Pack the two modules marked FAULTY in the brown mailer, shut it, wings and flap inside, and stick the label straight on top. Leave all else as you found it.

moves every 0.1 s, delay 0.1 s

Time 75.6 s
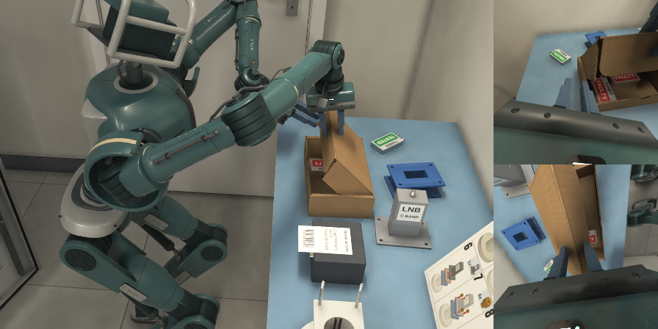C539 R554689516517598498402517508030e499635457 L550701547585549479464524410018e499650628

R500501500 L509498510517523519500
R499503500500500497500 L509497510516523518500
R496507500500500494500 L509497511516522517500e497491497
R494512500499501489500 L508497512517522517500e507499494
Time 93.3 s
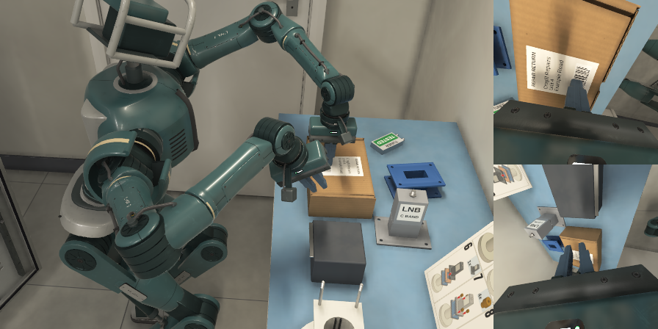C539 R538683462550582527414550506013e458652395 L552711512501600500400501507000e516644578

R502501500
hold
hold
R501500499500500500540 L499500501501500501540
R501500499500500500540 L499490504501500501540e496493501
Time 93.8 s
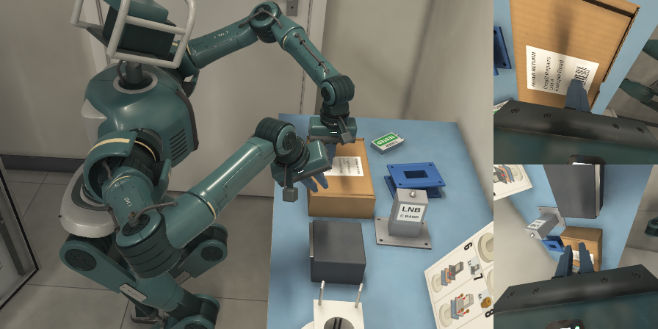C539 R538684462550582527414550506013e459652395 L552711512501600500400501507000e516644578

R500500500500500500540 L497476512500500500540e492485510
R499499501500500500540 L495465523500500500540e489482521
R500500501500500500540 L492466536500500500540e487483534
R500501500500500500536 L490470546500500501540e484485543
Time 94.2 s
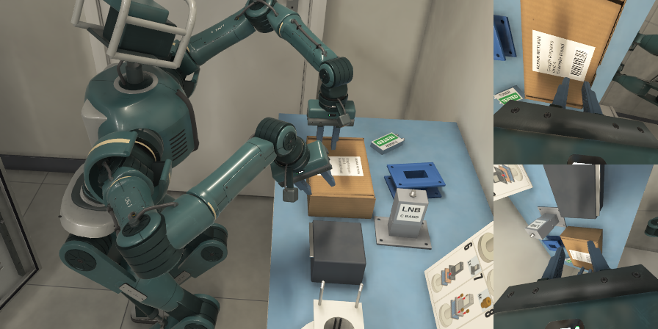C539 R538683462550582527414550506048e459652395 L551700520500600500400500507030e513638582

L488472551500500501540e481488546
R500500500 L488473551500500500537e479491544
L489474550e478494541
L490476546e479497536
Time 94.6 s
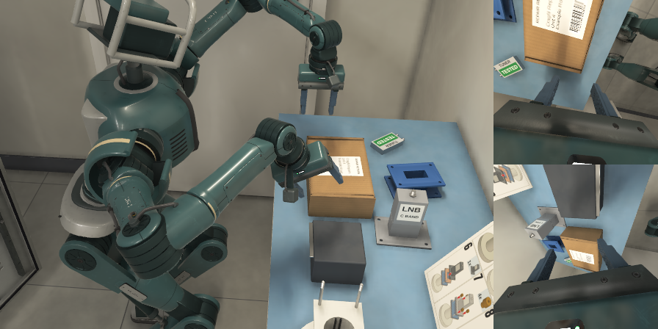C539 R538684462550582528414550506079e458652395 L546688542501600500400501506066e505633602

L492482535e484499526
L495489522e490500515
L498495511
hold
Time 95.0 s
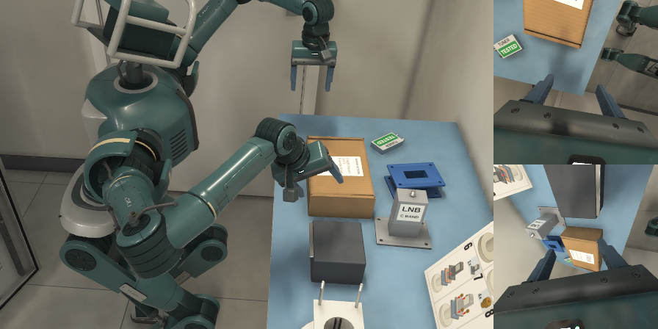C539 R538684462550582527414550506079e459652395 L544681555501600500400501506080e498632614

L500500500500500501500
hold
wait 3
R499500500
hold
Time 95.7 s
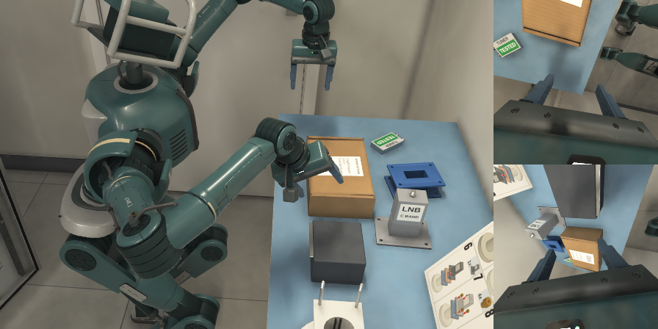C539 R538684462550582527414550506079e459652395 L544681555500600500400500506080e497632615

R499500500
hold
hold
hold
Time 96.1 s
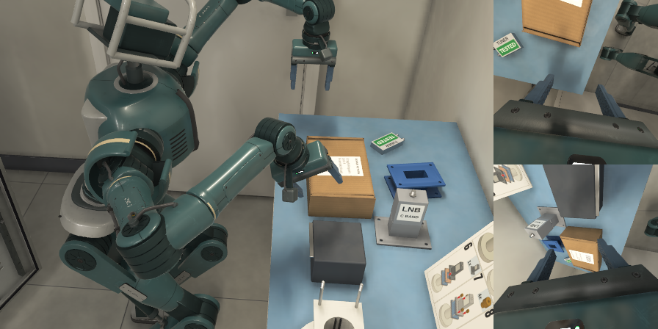C539 R538684462550582527414550506079e458652395 L544681555500600500400500506080e497632615

hold
hold
hold
hold
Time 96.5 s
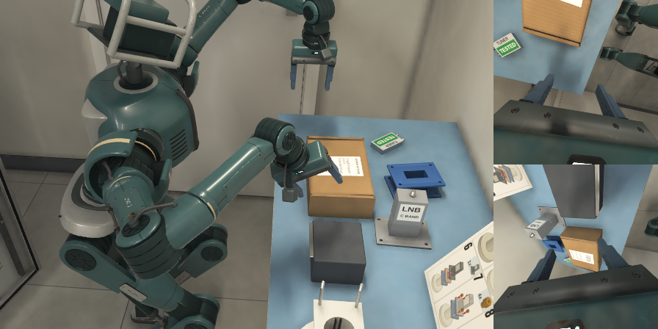C539 R538683462550582527414550506079e458652395 L544681555500600500400500506080e497632615

hold
hold
hold
hold
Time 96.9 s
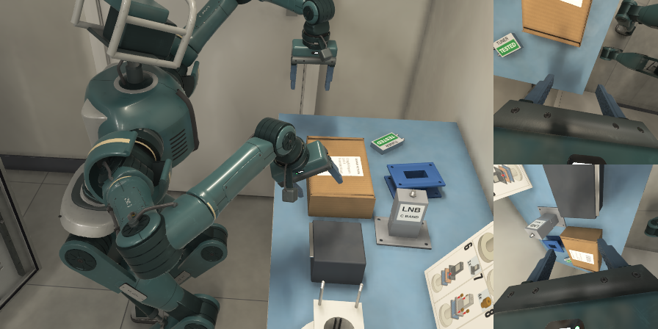C539 R538683462550582527414550506079e458652395 L544681555500600500400500506080e497632615

done
